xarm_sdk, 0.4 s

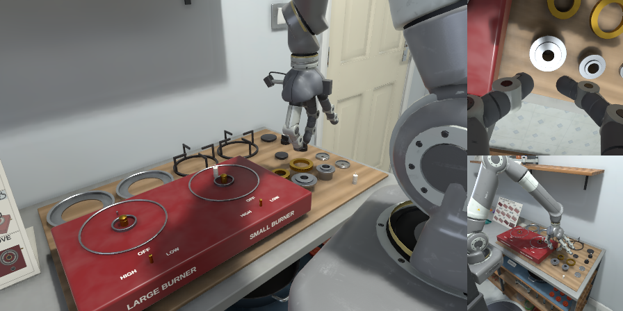R 426 -305 981, 1 -4 -100, 8 -100 4, 24, tips 0 -25 175, 30 124 157, 0 22 178, -30 122 159. Base. Camera 47 322 1289, 64 -64 -43, -73 -68 -6
arm.set_servo_cartesian([425.8, -305.1, 980.9, 177.5, -0.2, 4.7])
arm.set_gripper_position(133)
arm.move_thumb(0.0, -24.7, 175.4)
arm.move_index(30.3, 124.1, 157.2)
arm.move_middle(0.0, 22.5, 177.8)
arm.move_ring(-30.3, 122.2, 159.2)
base.move(0.0, 0.0, 0.0)

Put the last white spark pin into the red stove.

arm.set_servo_cartesian([367.6, -375.9, 967.5, 177.0, 0.2, 12.8])
arm.set_gripper_position(135)
arm.move_thumb(0.0, -25.8, 175.8)
arm.move_index(30.3, 123.8, 157.8)
arm.move_middle(0.0, 22.2, 177.0)
arm.move_ring(-30.3, 125.6, 155.9)
